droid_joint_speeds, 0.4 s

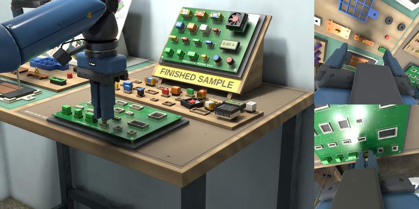R joints 6 -18 121 0 -103 -1, 316 -241 866, -1 0 -100, -9 -100 0, 11. L joints -5 16 101 0 -111 13, 532 174 957, 9 -1 -100, 14 -99 2, 94. Torso joints 747. Base. Camera -413 -874 1217, 78 53 -33, 56 -83 -2

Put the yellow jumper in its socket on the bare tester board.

[0.00, 0.00, -0.08, 0.00, 0.08, 0.00, 1.00, 0.00, 0.00, -0.01, 0.00, 0.00, 0.00, 0.00, 0.000, 0.000, 0.000, 0.000]
